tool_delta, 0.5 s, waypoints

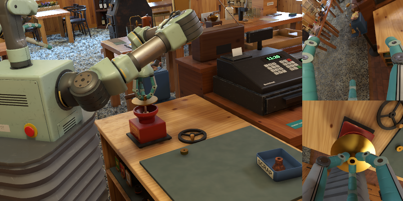R -78 518 1382, -2 100 3, 31 3 -95, 15, tips 0 -16 147, 13 8 146, -14 8 146. L -513 288 1525, 55 50 67, 72 11 -68, 142, tips 0 82 147, 71 -41 147, -71 -41 147. Base. Camera 1590, -4 36 93, 100 10 0

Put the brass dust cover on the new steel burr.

R500501535500500500485t500512494i485493491m516489490 L500500500 B500500500
